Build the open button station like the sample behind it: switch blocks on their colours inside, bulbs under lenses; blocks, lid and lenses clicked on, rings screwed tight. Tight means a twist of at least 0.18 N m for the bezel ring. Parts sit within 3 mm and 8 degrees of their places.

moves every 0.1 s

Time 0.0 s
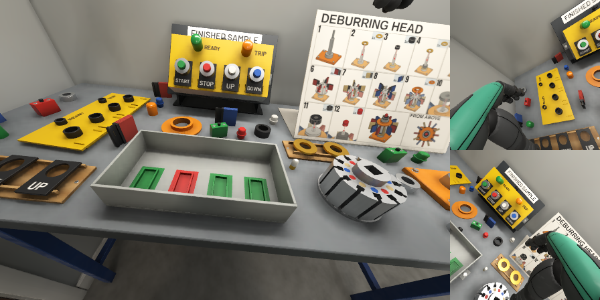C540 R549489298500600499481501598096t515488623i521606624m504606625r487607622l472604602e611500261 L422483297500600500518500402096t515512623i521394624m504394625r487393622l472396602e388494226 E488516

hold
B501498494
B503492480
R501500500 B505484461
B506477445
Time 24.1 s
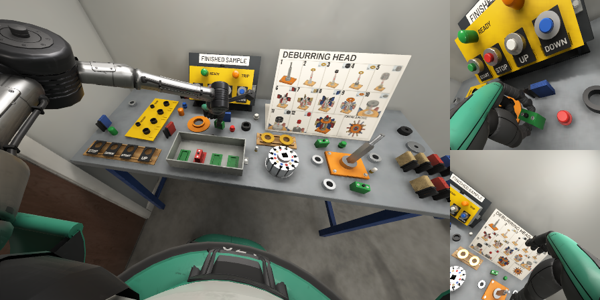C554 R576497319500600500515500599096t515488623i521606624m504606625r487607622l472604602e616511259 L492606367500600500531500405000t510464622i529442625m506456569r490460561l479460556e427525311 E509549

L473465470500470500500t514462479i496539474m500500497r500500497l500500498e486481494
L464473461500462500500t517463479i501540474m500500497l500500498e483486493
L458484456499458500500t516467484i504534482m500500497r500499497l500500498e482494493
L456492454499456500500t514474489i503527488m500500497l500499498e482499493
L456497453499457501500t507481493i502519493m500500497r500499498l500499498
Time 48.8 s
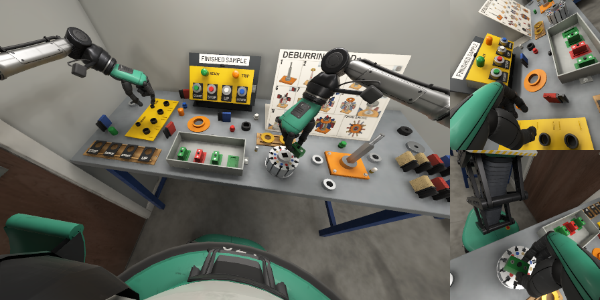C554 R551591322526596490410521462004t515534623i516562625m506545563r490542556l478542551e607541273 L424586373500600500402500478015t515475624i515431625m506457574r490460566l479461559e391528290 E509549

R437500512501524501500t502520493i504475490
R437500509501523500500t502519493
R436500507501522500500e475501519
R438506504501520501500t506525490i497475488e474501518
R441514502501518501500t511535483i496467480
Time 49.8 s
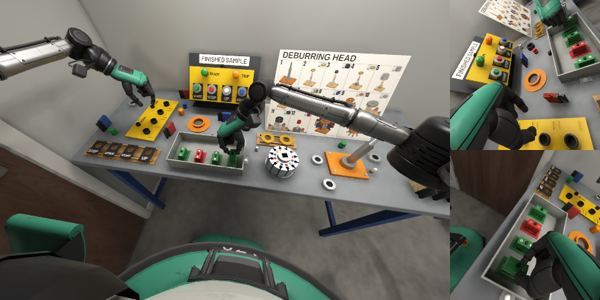C554 R506607327518596479403521514006t518531624i518560625m506545563r490543556l478542551e587550286 L424586373500600500402500478015t515475624i515431625m506457574r490460566l479461559e391528290 E509549

R501509500t502514496i499488495
Rt500511497i495488495
R500500500t500514496i500486495
Rt501522492i504480492
R501500500501499501500t502530487i505473487
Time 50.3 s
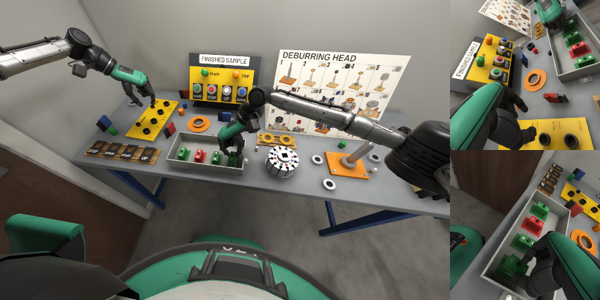C554 R506609327518596479403521514006t519531624i516561625m506545563r490543556l478542551e587551285 L424586373500600500402500478015t515475624i515431625m506457574r490460566l479461559e391528290 E509549

R501501501507494505500t502531486i506471486
R502503501512489508500t502532486i505469485
R502506500511490507500t501531486e511504493
R501507500t501530487i506470486
R500505500t500527489i505472487
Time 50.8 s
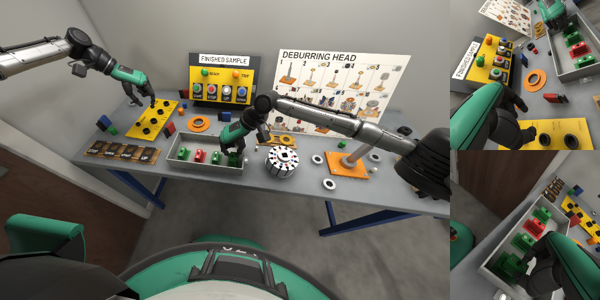C554 R507611328511599494401511504005t519533624i515561625m506545563r490543556l478542551e591552283 L424586373500600500402500478015t515475624i515431625m506457574r490460566l479461559e391528290 E509549

Rt500523491i505476489
Rt499520492i504479491
Rt499518494i504481493
Rt499517494i503482493
Rt499518494i502481492
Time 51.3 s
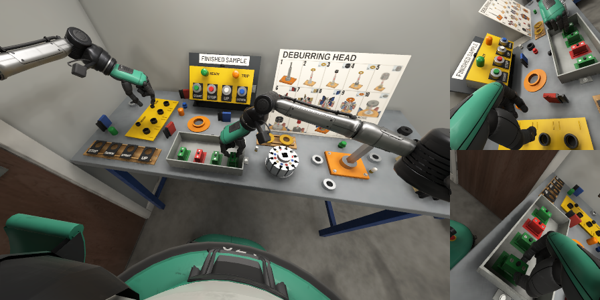C554 R507611328511599493401511504006t518532624i517561625m506545563r490543556l478542551e591552282 L424586373500600500402500478015t515475624i515431625m506457574r490460566l479461559e391528290 E509549

R500499500
R501499500497499502500t500521493i504479492
R502500500492498506500t500524491i504477490
R503500500491498507500t500525490i503475489
R502500499494499505500t500524491
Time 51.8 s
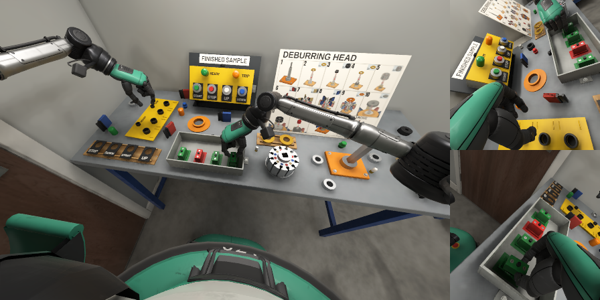C554 R507611327505599486400506502005t517532624i515561625m506545563r490543556l478542551e591554282 L424586373500600500402500478015t515475624i515431625m506457574r490460566l479461559e391528290 E509549

R501500499t501523491i504476490
Rt501522492i504477491
Rt500521493i501478491
R503502499499502498500t501526490i495473487
R505503501496510494500t505539479i495462476m500500501l500500501
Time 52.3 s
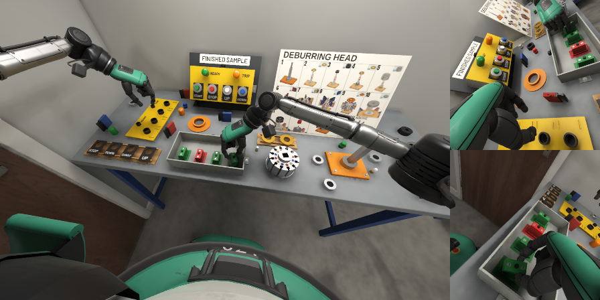C554 R507611327503599484400504503005t515533624i521561625m506545563r490543556l478542551e591555282 L424586373501600500402500478015t515475624i515431625m506457574r490460566l479461559e392528290 E509549

R504503502493518491500i503461476
R502505503494516492500t507532485i505467483m500501500
R500507501t506525490i504473488
R501506501t505519493i503478491l500500499
Rt504515495i502483494
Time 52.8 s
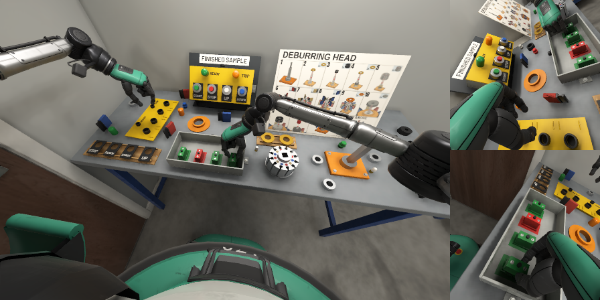C554 R507613327508597475403513520006t515532624i516561625m506546563r490543556l478542551e590554283 L424586373500600500402500478015t515475624i515431625m506457574r490460566l479461559e392528290 E509549

Rt504513496i502486495
Rt503511497i501488496
Rt504513496i502486495l501500500
Rt502507498i501493498
R502501501t500501500i501500500l499500500
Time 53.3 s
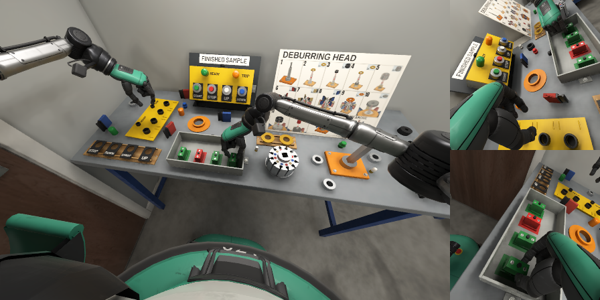C554 R507613327508597475403513520007t515531624i516561625m506546563r490543556l478542551e590554283 L424586373500600500402500478015t515475624i515431625m506457574r490460566l479461559e391528290 E509549

R501501498504499498500t500499500i500501500l499500500
R498500493511496494500t500499500i499502500
R496499488515494492500t500498500i499502500l501500500
R495498488514494492500t500497500i500502500e504488502
R497498492510496495500t500497500i500503500
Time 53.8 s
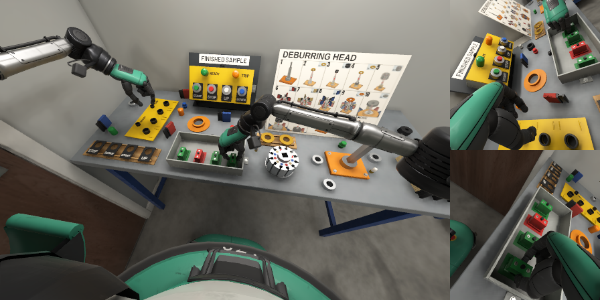C554 R506613324518598492403519516011t515529624i516565625m506546563r490543556l477542551e592551283 L424586373500600500402500478015t515475624i515431625m506457574r490460566l479461559e391528290 E509549

Rt500497500i500502500m500500502r500499502l500500501
Rt500498500i500502500m500498506r500498503l500499503
Rm500498507r500498507l501498506
Rm500498508r500499504l501499504
Rt500503500i499498500m500500507r500499507l501499506
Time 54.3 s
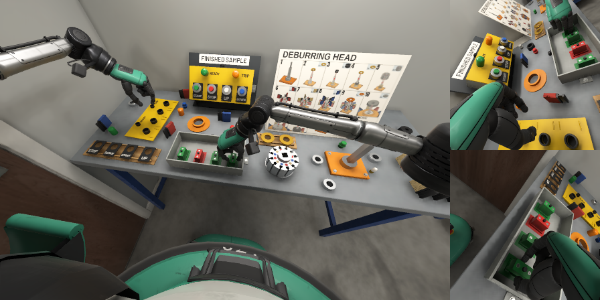C554 R506613324520598497403520516014t515526624i516568625m507543570r490541562l478540555e592550283 L424586373500600500402500478015t515475624i515431625m506457574r490460566l479461559e391528290 E509549

Rt500504500i499496500l501499504
Rt500504500
Rt500504500i500496500
Rt500504500i501495500
Rt501508498i502492498m500500499
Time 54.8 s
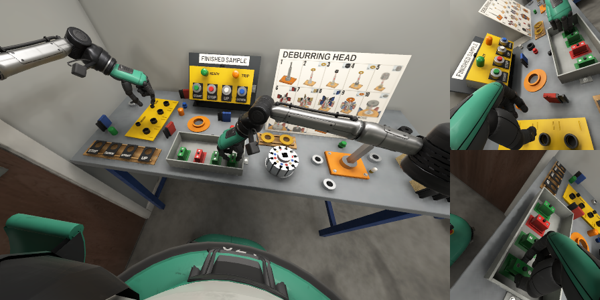C554 R506613324520598496403520516008t515530624i515563626m507544574r490540566l479539559e592550283 L424586373500600500402500478015t515475624i515431625m506457574r490460566l479461559e391528290 E509549

Rt503528489i505473488m500500497r500500497l500501498
Rt506544475i509459474l501500497
R500500499i508459474m500500497r500500497
R500501499t506542476i509459474m500500497r500500497l501500498
R500504499t506540478i509459475m500500497r500500497l500500498
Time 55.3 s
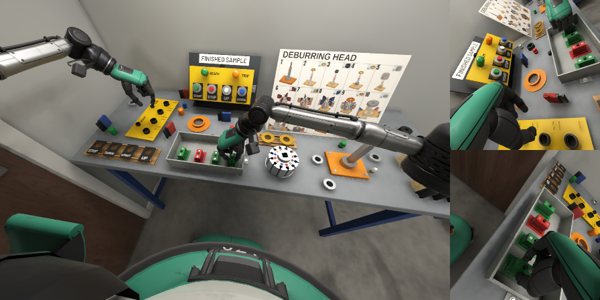C554 R506613324520598497403520516004t515534623i516562625m507544571r490540563l479539556e592550283 L424586373500600500402500478015t515475624i515431625m506457574r490460566l479461559e391528290 E509549

R500507500t505537480i508460477m500500497l500500498
R501510500t505534483i508463480m500500497r500500497l500500498
R501513499t505531485i507466483m500500497l500501498
R502516499t504529487i506469485m500500497r500501497l500501498
R502518499t504529488i506471487m500500497l500501498
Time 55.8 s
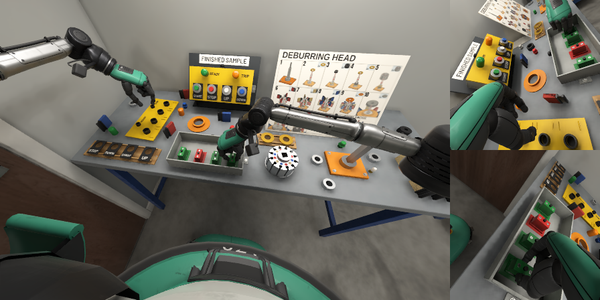C553 R506614325519598497403519516005t515531624i516559624m507544566r490540559l479540553e592551283 L424586373500600500402500478015t515475624i515431625m506457574r490460566l479461559e391528290 E509549

R503518499t504530488i505474488m500500497r500501498
R503517498t504535485i506472486m500501498l500501499
Rt504537484i505472486m500501498r499501499l500501499
R504516498t505539482i506471484r499501499
Rt505541480i506469483l500501499
Ri506469483r500501499
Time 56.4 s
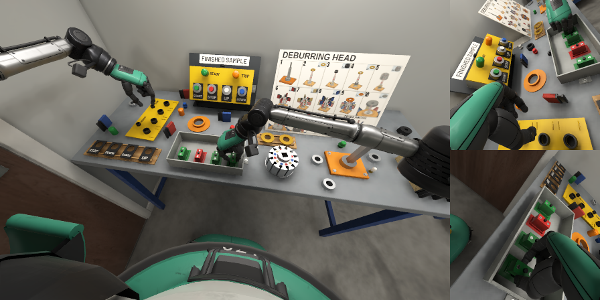C553 R506614325519598498403519516007t515529624i517557623m507545562r490542556l478542551e592551283 L424586373500600500402500478015t515475624i515431625m506457574r490460566l479461559e391528290 E509549

R504516498t505542479i506468482
R504517498
R504518498
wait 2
R504512498
R503505498
R503501498t505542480i506469483
R502497498
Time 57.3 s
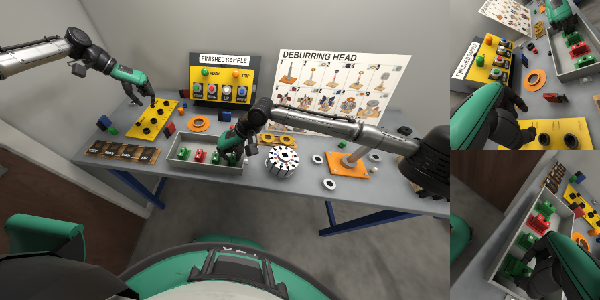C554 R506614324519598497403520516007t515529624i517557623m507545562r490543556l478542551e592551283 L424586373500600500402500478015t515475624i515431625m506457574r490460566l479461559e391528290 E509549

R502496498t505539482i506470484
R501497498500500499500t504536484i506471485
Rt503532487i505474487
Rt503529489i505476489
Rt503526490i504478491
Ri504479491 Lt500501501i500498501
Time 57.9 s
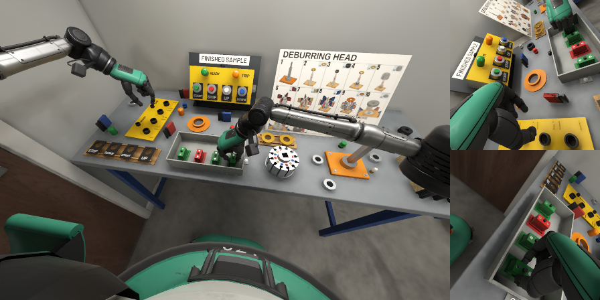C554 R506613324520598497403520516007t515530624i516559624m507545562r490543556l478542551e592551282 L424586373500600500402500478015t515475624i515431625m506457574r490460566l479461559e391528289 E509549

Rt503526490 Lt500509501i501489502m499499511
Rt503525491 Lt500522502i503477502m499488533
Lt500532499i506470499m498460547
Lt500529497i505476497m500440538
Li506485497m501453519
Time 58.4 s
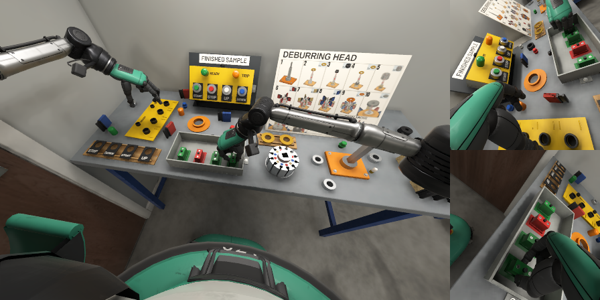C554 R506613324520598497403520516007t515530625i516559624m507545562r490543556l478542551e592551282 L424586373500600500402500478087t515507624i521399625m505412625r490460566l479461559e391528289 E509549

Lm502472503
Lm501489500
hold
Rt502519494i503484494 L500499500t500492502i500502501m500504500
R501499499t501507498i501494498 L499500507500497500500t500486502i500508501m500512500
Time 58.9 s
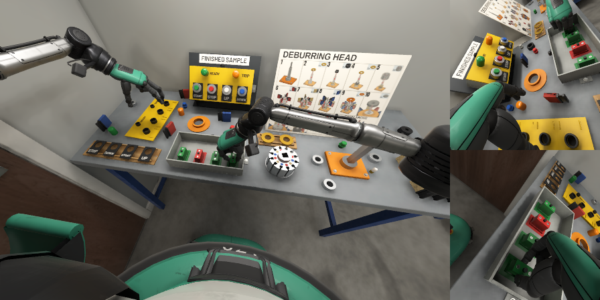C554 R506613324520598497403520516007t515530625i516559624m507545562r490543556l478542551e592551282 L424586373500600500402500478096t515508624i524395625m506397625r490460566l479461559e391528289 E509549

Rt500499500i500501500 L499501515500493500500t500484501i500511501
Rt500499500 L499504522500487500500t500488500i500512500m500512500
R501500499t500498500i500501500 L498508526501482501500t500491500i500511500m500512500
Rt500498500i500501500 L497513530501477501500t500489500i500511500m500512500
R500499499t500495500i500505500m500500502r500499501l500499501 L497517531501474501500t500488500i500512500m500512500
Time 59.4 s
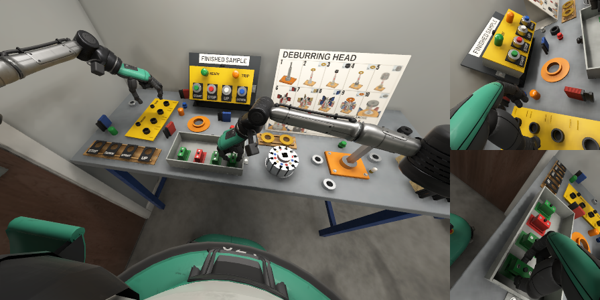C554 R506613324520598497403520516012t515527625i516563625m507545562r490543556l478542551e592551283 L423590386500600499413500451058t515489625i524414626m506417625r490460566l479461559e396529295 E509549

R500488499t500497499i499507500r500497503 L498523524501476500500t500496500i500511500m500505500e507505506
R502474500t500498500i499507501m500498507r500498506l501498505 L499526515501480500500t500498500i500505500m500505500e503504502
R509460504500502501500i499502501m499498508r500499504l501499503 L499526508501484500500t500498500i500505500m500504500
R518453507500504503500t500501500m499499508r500500503l501498506 L499523505501488501500
R532455514501507504500m500500502r500500502e525481487 L500519502500493501500t500500499i500501500m500501500
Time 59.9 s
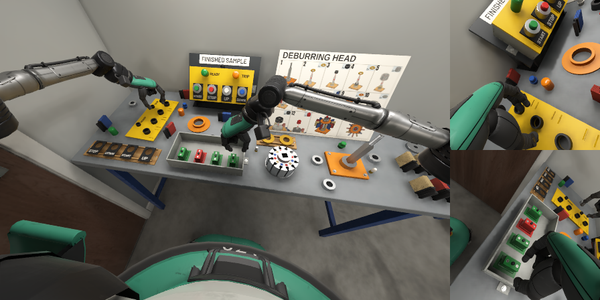C554 R511598326518598496404518519016t515525624i515569626m506543572r490540561l479539556e596545282 L422602393500600500431500428044t515483625i524424626m506424625r490460566l479461559e399532297 E509549

R544463519501509505500m500500502r500500502l500499504e530483481 L501515500500496500500t501491498i500506499m500505498r500500499l500500499
R554474523501510505500m500500502r500500502 L500508500t500499500i500501500m501500500r499500500l500501500
R557482524501510506500r500500502 Lr499500500
R559488524502510506500r500500502 Lm500498501r500500501l500500501
R559492525502511505500m500501501r500500502l501500501
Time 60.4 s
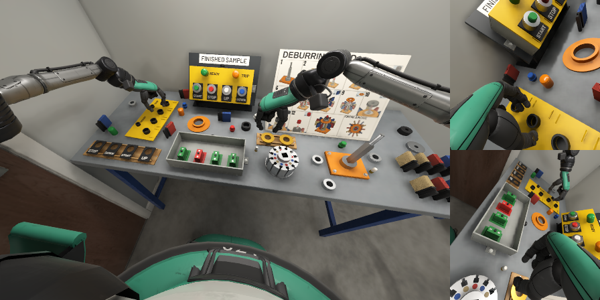C554 R537587337507600497407508536015t515525624i515568626m506543573r490540565l478539559e610541270 L422605392500600500432500426041t515482624i524426626m507425625r490460566l479461560e399534297 E509549

R559495525502510505500 Li500499500
R557498525502509504500e513498483
R552499522502508504500e509497488
R543500518501506502500
R532499514501504501500
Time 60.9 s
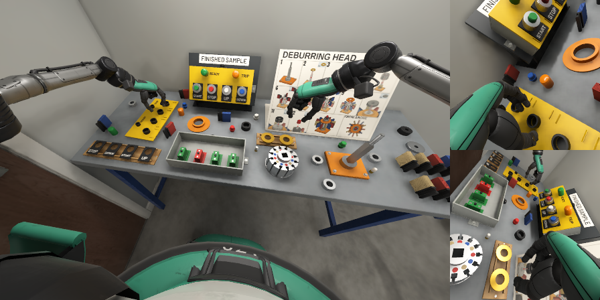C554 R562586348500600499413501549015t515525624i515568626m506544574r490540566l479539560e616540262 L422605393500600500432500426042t515482625i524425626m506425625r490460567l479461560e399534297 E509549

R522501509501502501500
R511500505
hold
R500499500
hold
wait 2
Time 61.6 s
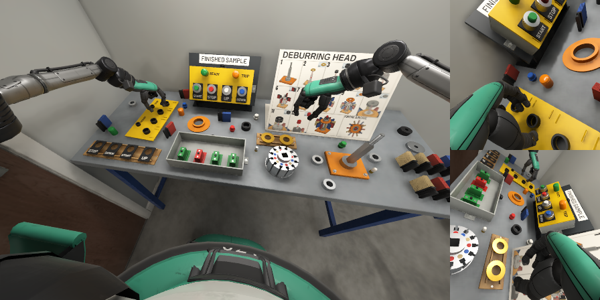C554 R567586350500600500413500550015t515525624i515568626m506544574r490540566l479539560e616541262 L422605392500600500432500426042t515482625i524425626m506425625r490460567l479461560e399534297 E509549

L500508503
L500517506500500501500
L500521505
L500516502
L500509500
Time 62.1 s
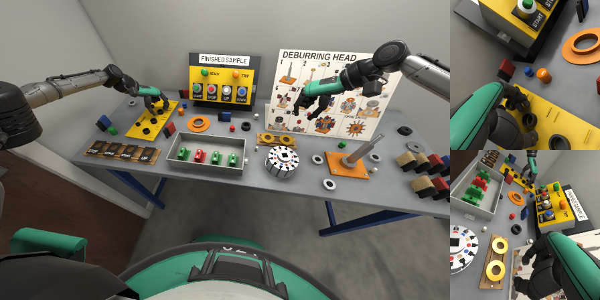C554 R567586350500600500413500550015t515525624i515568626m506544574r490540566l479539560e616540262 L422612394500600499432499427042t515482625i524425626m506425625r490460567l479461560e403538299 E509549

hold
hold
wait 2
Lt500494500i500506500m500506500
Lt500488500i500512500m500511500
Lt500488500i500512500m500512500
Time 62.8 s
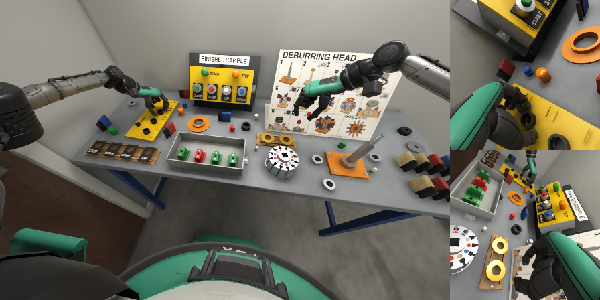C554 R567586350500600500413500550015t515525624i515568626m506544574r490540566l479539560e616541262 L422613394499600500432499426032t515477625i524430626m506430626r490460567l479461560e403539299 E509549

Lt501486497i499507498m500506498r500500498l500500499
Lt503469487i498515494m499515493r500500497l500500497
Lt506453474i497523490m499523488l501500497
L499493499t507454473i497525490m499525487r500500497
L499481498t506457475i496523490r500500497l501499497
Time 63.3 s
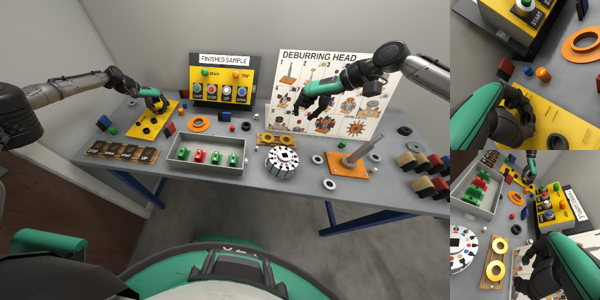C554 R567586350500600500413500550015t515525624i515568626m506544574r490540566l479539560e616541262 L422612394499600500432499426017t516468624i526438624m508434625r490460563l479461557e403538299 E509549

L498469488501505500500t505458476i495520492m497524488
L497462471500513500500t505464482i495514495m501520491r500500497e471477477
L503464455500521500500t503469486i497513495m502517493r500500497l500500498e467478472
L518469449499527499500t502473489i497512496m502515494l500500498
L535477449499532499500t501478492i497509497m500513495r500499497l500500498
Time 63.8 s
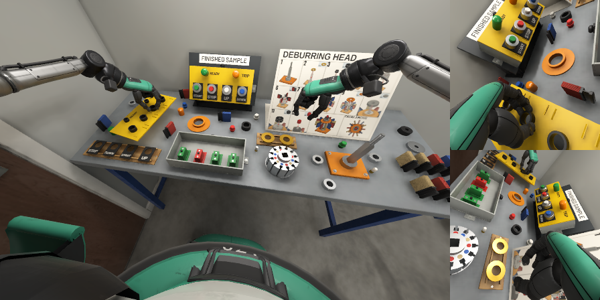C554 R567586350500600500413500550015t515525624i515568626m506544574r490540566l479539560e616540262 L424597379499600501416500445017t516468624i524438625m505434625r490460559l479460554e390529288 E509549

L546484453499535500500t500482494i498507498m501511496l500499498
L553490458499537500500t500484494i498506498m501509496
L556494462498539500500m501510496r500499499e510496511
L558497465498539499500t501481493i498507497m500512495l500499499
L560497467499538499500t502473489i498511496m500515493r499499499
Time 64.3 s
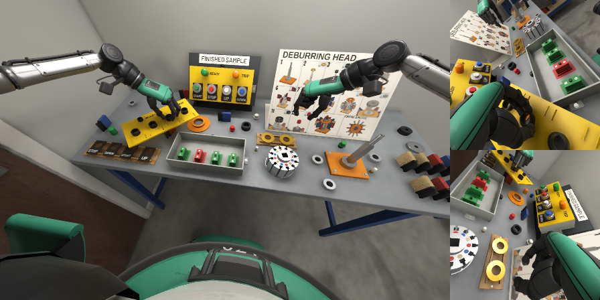C554 R567586350500600500413500550015t515525624i515568626m506544574r490540566l479539560e616540262 L448592359499600501400499505019t515470624i524437624m506434625r490459557l478459552e391528289 E509549

L562499469499536500500t503465484i498515494m500519491r499499499
L562499470499534500500t504462481i497517494m500521490r499499499e531499528
L558499474499529500500t505460479i497517493m500522490r500499499e532498526
L551498477499522500500t505461480i497516494m499521490e529498521
L540499483500515500500t505464482i497514495m498520491r500499500e523501515
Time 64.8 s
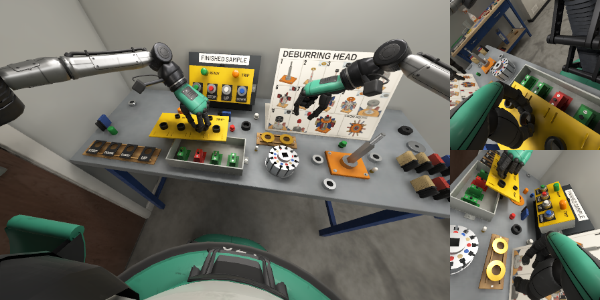C554 R567585350500600500413500550015t515525624i515568626m506544574r490540566l479539560e616540262 L477592345500600500417500555017t513469624i524439624m509434625r490458556l478458551e405528301 E509549

L527502488500509500500t505468485i497511496m497517492e517500510
L515503493500504499500t506472488i497509497m498515493
Lt505476490i498508497m499514494
Lt504478492i498507498m500515494
hold
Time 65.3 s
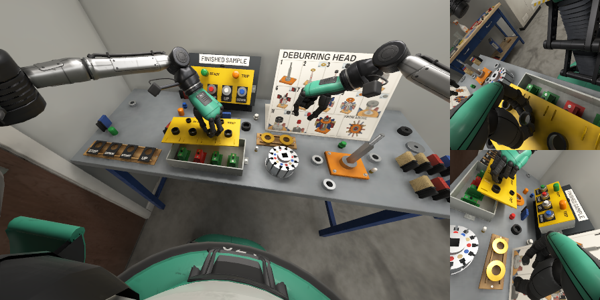C554 R567586350500600500413500550015t515525624i515568626m506544574r490540566l479539560e616541262 L485593341500600500422500562018t515469623i523437625m505434625r490457556l478458551e409529304 E509549

Lt502476491i498510497m500515494
Lt502475490l502503505
hold
Ll502503505
Ll502503505
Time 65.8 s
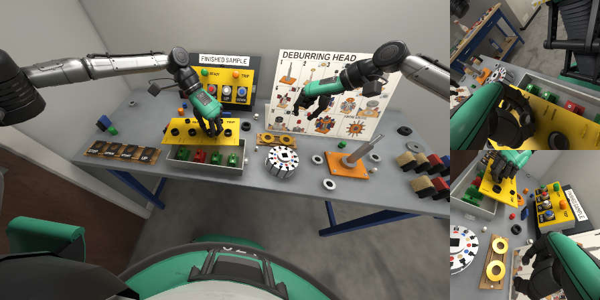C554 R567586350500600500413500550015t515525624i515568626m506544574r490540566l479539560e616541262 L485593341501600500422501562018t516469624i523437625m505434625r490457556l479461555e409529304 E509549

Ll502503504
Ll502503504
Ll502502504
hold
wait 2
L503499491501501501500
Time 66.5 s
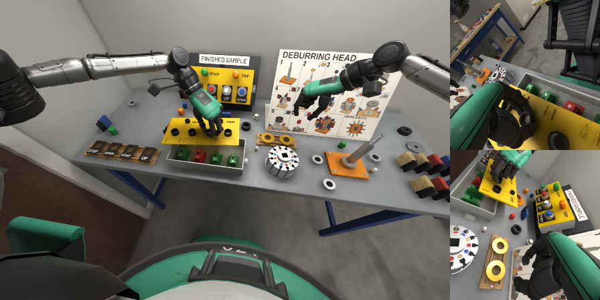C554 R567586350500600500413500550015t515525624i515568626m506544574r490540566l479539560e616541262 L485593341501600500421500562018t516469624i523437625m505434625r490457556l481466562e409529304 E509549

L506499483501503502500
L508500475501504503500
L509502473501504503500
L508507474501504503500e500497500
L507511477501504502500e500499500
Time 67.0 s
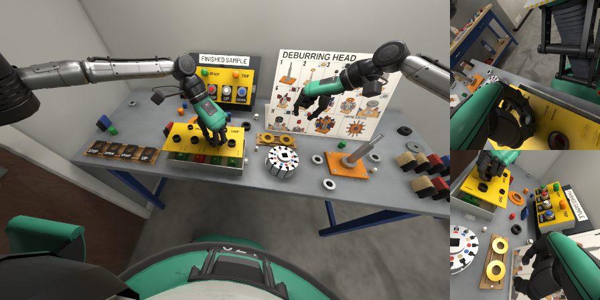C554 R567586350500600500413500550015t515525624i515568626m506544574r490540566l479539560e616541262 L488595331496600502425496566018t516469624i523437625m505434625r490457556l481466562e408528303 E509549

L505513485501503501500e503501502
L502512493
L501507499
hold
hold
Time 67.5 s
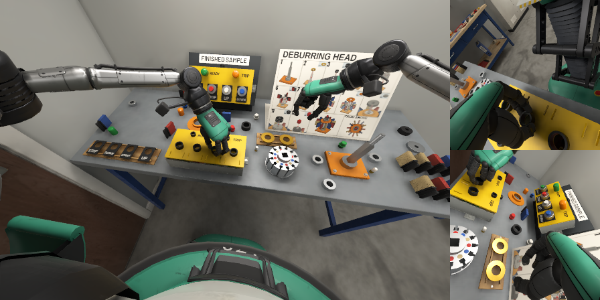C554 R567586350500600500413500550015t515525624i515568626m506544574r490540566l479539560e616540262 L490600327495600502427495568018t516469624i523437625m505434625r490457556l481466562e409528303 E509549

hold
hold
L499500500500500501500
L499502500499500501500
L499503499
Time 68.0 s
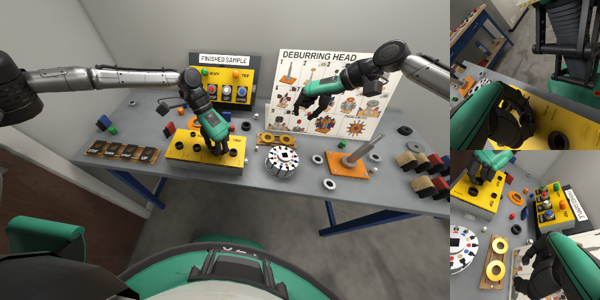C554 R567586350500600500413500550015t515525624i515568626m506544574r490540566l479539560e616540262 L490600327495600501427495568018t516469624i523437625m505434625r490457556l481466562e409529303 E509549

L500503499
L500503499
L500503500
L500502500
hold
hold
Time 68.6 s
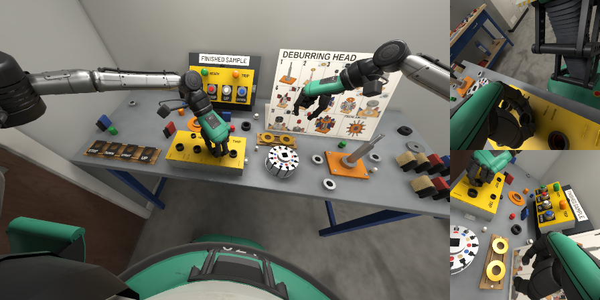C554 R567586350500600500413500550015t515525624i515568626m506544574r490540566l479539560e616540262 L490602327495600501427495568018t516469624i523437625m505434625r490457556l481466562e409530304 E509549

L500501500
L500503500
L500506500
L500509500
L499512500
L499514500
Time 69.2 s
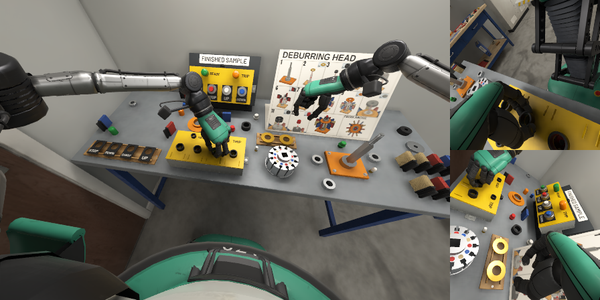C553 R567586350500600500413500550015t515525624i515568626m506544574r490540566l479539560e616541262 L490603327495600502427496568018t516470624i523438624m505435624r490457556l481466562e409530304 E509549

L499516500l500501500
L499517501
hold
hold
L498511502
L498505502
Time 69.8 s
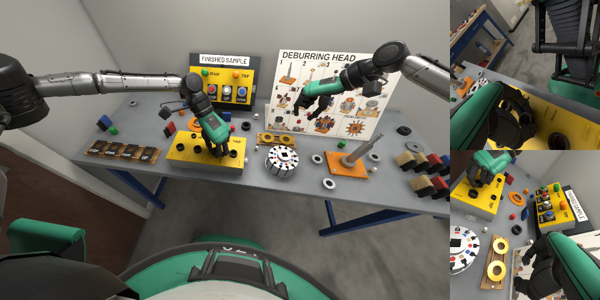C553 R567586350500600500413500550015t515525624i515568626m506544574r490540566l479539560e616541263 L490603327496600502427496568018t516471624i523439624m505436623r490457556l481467562e409531305 E509549

L498500502
L499496501
L499495501
Li498510497
Lt501476491m500515494
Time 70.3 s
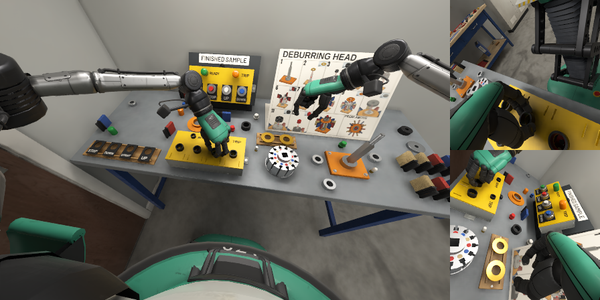C554 R567585350500600500413500550015t515525624i515568626m506544574r490540566l479539560e616540262 L490602327495600501427495569018t516469624i523437625m505434625r490457556l481467562e409530304 E509549

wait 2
L500499500t500488496i499506498m501508497
L500498500t500501500i501500500m501500500l500499500e500496500
L500488500i500499500m500499500l500499500e500492500
L500476501t500501500i500498500m500498500l501500500e497488498
L500465501t500502500i499498500m500499500l500501500e496486497
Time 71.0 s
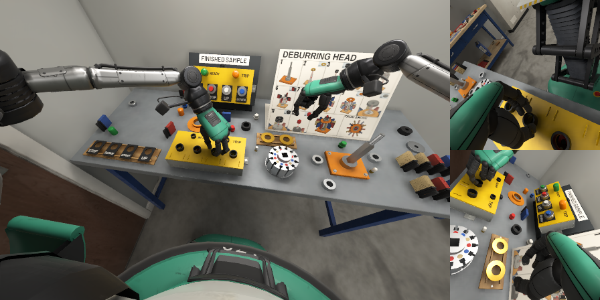C554 R567586350500600500413500550015t515525624i515568626m506544574r490540566l479539560e616540262 L490598327495600502427495568020t516470624i523436625m505433625r490457556l480466562e408528303 E509549

L499463500t499507500i500493500m500494500r500501502l500499500e496486497
L500467499t499510500i500491500m501492500r500502506l500497499e498487498
L500475499i501492500m501495500r500501504l500496497
L501485500r500502506l500497498
Lr500501505l500498499
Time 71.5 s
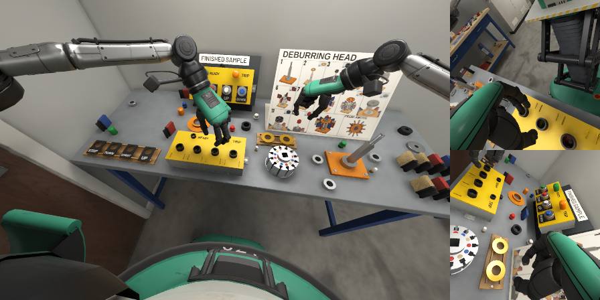C554 R567585350500600500413500550015t515525624i515568626m506544574r490540566l479539560e616540262 L490583327495600502427495568039t515480624i524426625m506426625r490459561l479463560e407522302 E509549

hold
Ll500499500
Lr500500501l500499500
Lr500500501 B498500504
B494498517
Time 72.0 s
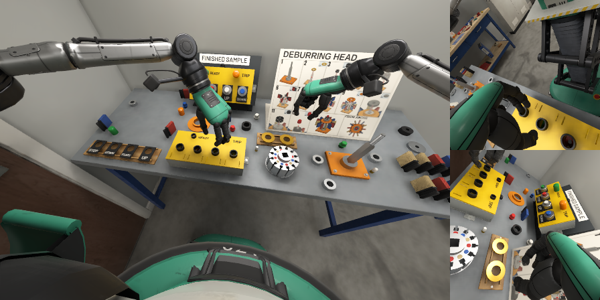C554 R567586350500600500413500550015t515525624i515568626m506544574r490540566l479539560e616540261 L490583327495600501427495568040t515481624i524426625m506426625r490460566l479461560e407522303 E509549

B488496536
B483493553
B479492564
B478492568
L500499499 B479493565
